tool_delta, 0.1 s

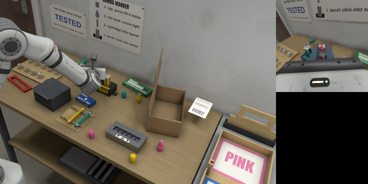R -143 696 1042, -5 25 97, 100 1 4, 21. Base. Camera 819, 6 63 78, 100 -9 0

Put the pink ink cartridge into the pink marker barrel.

R516500495500500500500 B500500500
